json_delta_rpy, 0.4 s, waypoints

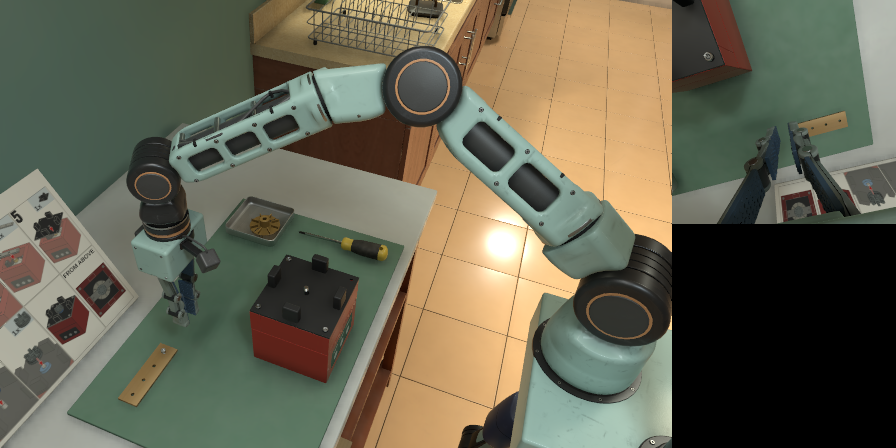R 633 112 135, 0 0 -100, 2 100 0, 16. Base. Camera 223 575 855, 24 -70 -67, -93 -36 5

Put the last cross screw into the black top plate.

{"arm": {"position": {"x": 31.4, "y": 12.7, "z": -35.5}, "rotation": {"roll": -0.3, "pitch": -0.2, "yaw": 50.3}}}
